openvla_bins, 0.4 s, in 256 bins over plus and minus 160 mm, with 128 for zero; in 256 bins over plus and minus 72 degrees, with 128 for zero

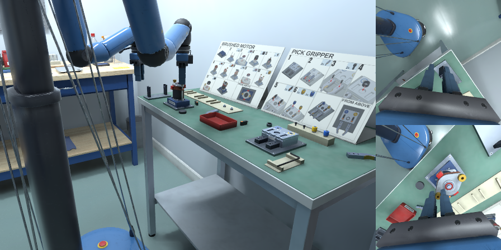R -25 -193 1235, -1 94 35, -2 -35 94, 14. L -236 -231 1372, -1 93 36, 28 -34 90, 23. Base. Camera 380, 1 -93 -36

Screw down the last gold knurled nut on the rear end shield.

128 128 128 127 214 161 27 128 128 128 128 128 128 63 128 128 128
